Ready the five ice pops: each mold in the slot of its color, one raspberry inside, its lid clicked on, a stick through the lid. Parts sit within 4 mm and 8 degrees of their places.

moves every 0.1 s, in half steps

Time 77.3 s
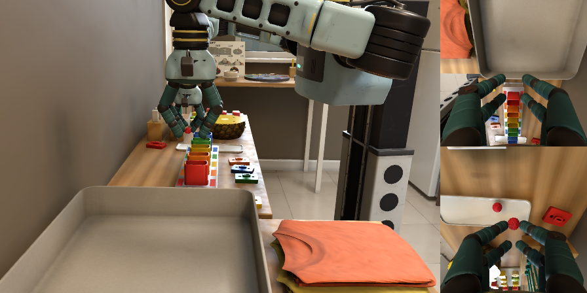C518 R477570542500598521400499501015t519485631i519516631m481511629r481489629e499492600 L489540413500600500400500500025t519521631i519479631m481480631r481521631e561503395

R526420372486500499500e485470424
R530438360486500499500
R531450351486500499500
R534462348486500499500
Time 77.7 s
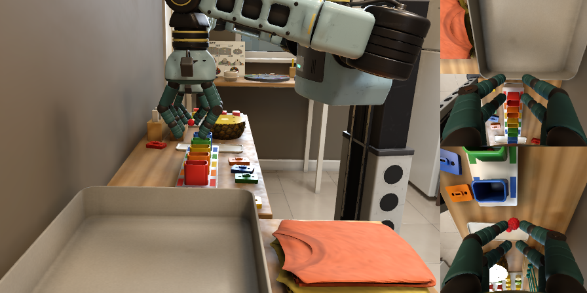C518 R481560518500599514400500501015t519485631i519516631m481511629r481489629e497488586 L488541413500600500400500500025t519521631i519479631m481480631r481521631e561503395

R533470345484500501500e495502384
R533480345484498501500e503504382
R534490348483498500500e509512384
R531504366483500500500e512520397
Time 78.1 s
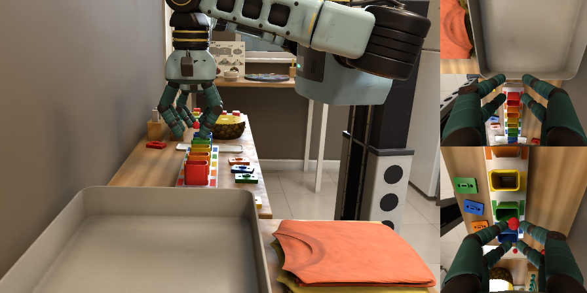C518 R487557493500600506400500500015t519485631i519516631m481511629r481489629e497488567 L489541413500600500400500500025t519521631i519479631m481480631r481521631e561503395

R524518391484500501500
R516534429
R509542464492500501500
R504536488
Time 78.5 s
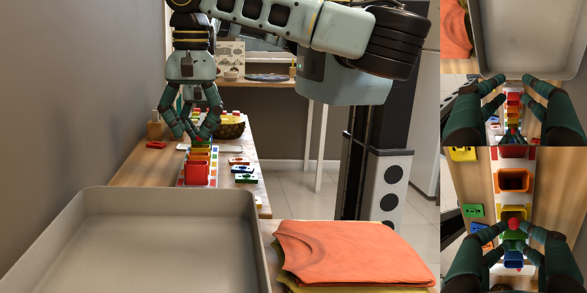C518 R489562481500600501400500500015t519485631i519516631m481511629r481489629e498492556 L489541413500600500400500500025t519521631i519479631m481480631r481521631e561503395

hold
hold
hold
hold
hold
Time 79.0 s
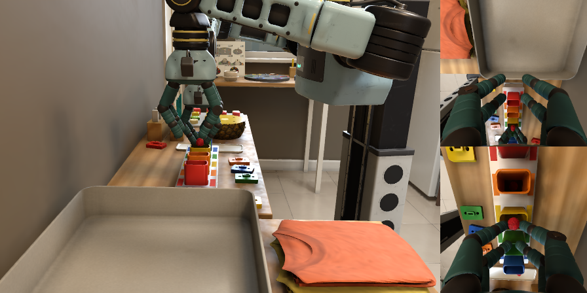C518 R489564480500600500400500500015t519485631i519516631m481511629r481489629e498494555 L489541413500600500400500500025t519521631i519479631m481480631r481521631e561503395

hold
Rt500502499i500498499
R502496504t500499500i500499500
R501482508t500498500i500502500m500502500r500498500
R500468520t500496500i500504500m500505500r500495500
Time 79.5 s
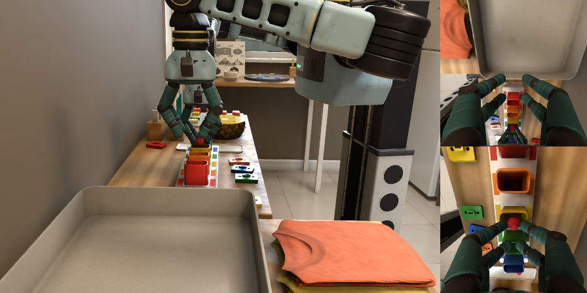C518 R489563481500600500400500500018t519483631i519517631m481511629r481489629e498494556 L489541413500600500400500500025t519521631i519479631m481480631r481521631e561503395

R498464553t500494500i500506500m500508501r500492501
R495470594t500496500i500504500m500508501r500492501e487472588
R493486630m500507501r500493501e487476620
R492500651m500505501r500495501e494482638
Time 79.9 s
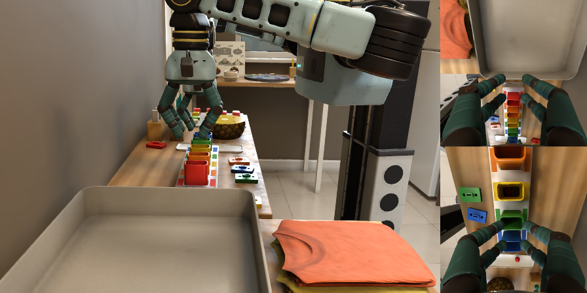C518 R488559495500600499400500501027t519478631i519522631m481520630r481480630e496489568 L489541413500600500400500500025t519521631i519479631m481480631r481521631e561503395

R493512660
R493522662
R493536660
R494548655e533522632
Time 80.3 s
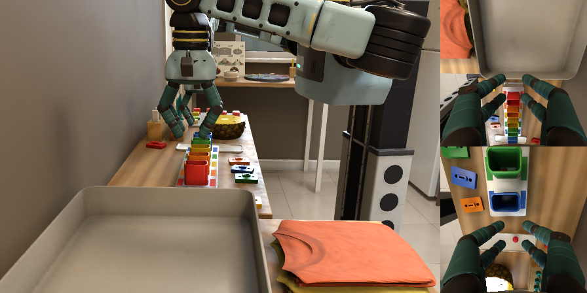C518 R486563521500600499400500500027t519478631i519522631m481522631r481478631e498489593 L489541413500600500400500500025t519521631i519479631m481480631r481521631e561503395

R494564645e538528616
R496576629e538532599
R498580596e528532566
R500574560 Le496494502
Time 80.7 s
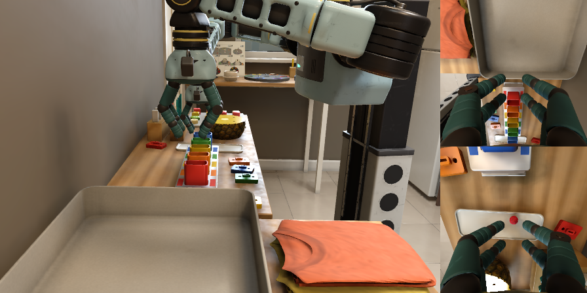C518 R485574541500600499400500501027t519478631i519522631m481522631r481478631e504494610 L489540413500600500400500500025t519521631i519479631m481480631r481521631e561503395

R500550530
R502526511
hold
hold
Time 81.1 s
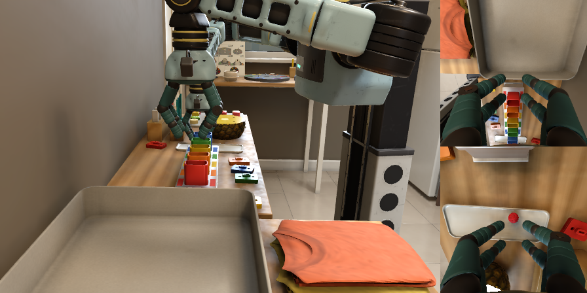C518 R485579543500600500400500501027t519478631i519522631m481522631r481478631e504497612 L489541413500600500400500500025t519521631i519479631m481480631r481521631e561502395

hold
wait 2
R500512500
R501526498
R503532500
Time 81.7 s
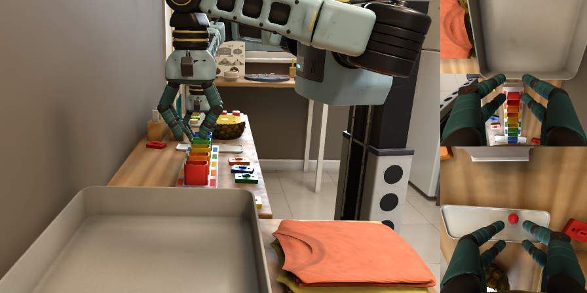C518 R485580543500600500400500500027t519478631i519522631m481522631r481478631e504497611 L489541413500600500400500500025t519521631i519479631m481480631r481521631e561502395

R503530500
hold
hold
R502502501
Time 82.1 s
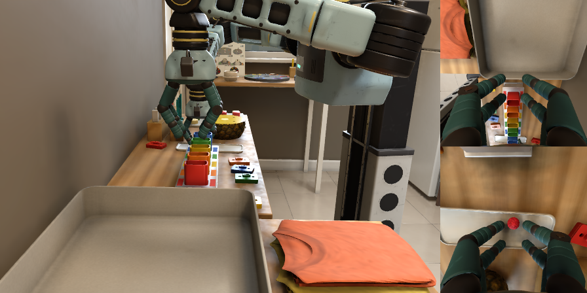C518 R485585543500600500400500500027t519478631i519522631m481522631r481478631e503499611 L488541413500600500400500500025t519521631i519479631m481480631r481521631e561502395

hold
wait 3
R502500501t500504500i500496500m500496500r500504500
R502502501
Rt500504500i500496500m500496500r500504500
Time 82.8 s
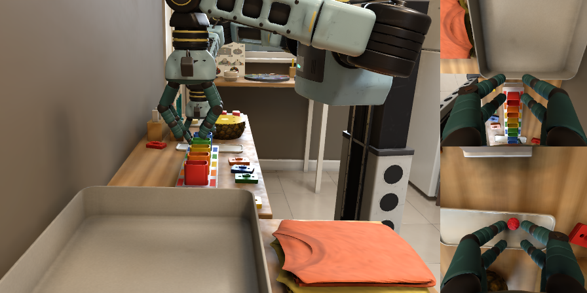C518 R485585542500600500400500500021t519482631i519519631m481519631r481481631e503499610 L489541413500600500400500500025t519521631i519479631m481480631r481521631e561502395

Rt500504500i500496500m500496500r500504500
Rt500501500i500499500m500499500r500501500
R502496501t500503499i500495499m500496499r500504499
R502476501t500502499r500504499
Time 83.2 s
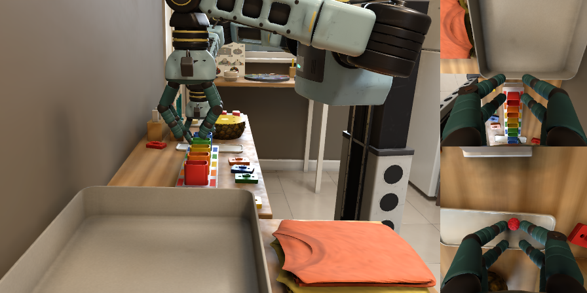C518 R485585542500600500400500500017t519484631i519517631m481516630r481484630e503499610 L489541413500600500400500500025t519521631i519479631m481480631r481521631e561502395

R502452494500494500500m500496499r500504499
R502428471500476500500t500502499
R505416444500456500500
R505410414500440500500t500503500
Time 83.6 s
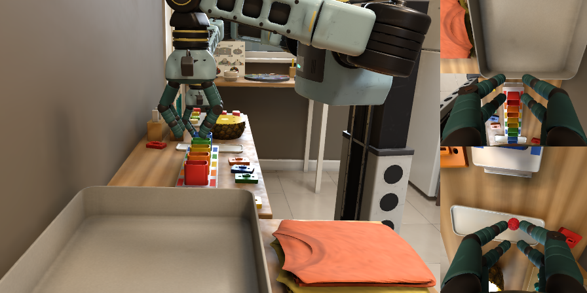C518 R485574537500600500401500486016t519484630i519516631m481513630r481487630e503496609 L489540413500600500400500500025t519521631i519479631m481480631r481521631e561502395

R507412390500430500500i500496499e469460412
R507420378500424500500
R508434376500424500500
R508456393499430502500
